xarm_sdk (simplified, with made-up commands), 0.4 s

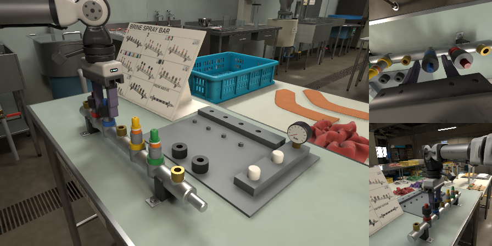R 580 171 107, -1 0 -100, 10 99 0, 54. Base. Camera 262 -335 351, 70 56 -45, 63 -78 1
arm.set_servo_cartesian([580.2, 170.9, 107.1, -179.9, -0.8, 174.2])
arm.set_gripper_position(418)
base.move(0.0, 0.0, 0.0)

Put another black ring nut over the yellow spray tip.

arm.set_servo_cartesian([586.8, 157.4, 154.0, -179.9, -0.8, 184.4])
base.move(0.1, 0.0, 0.0)
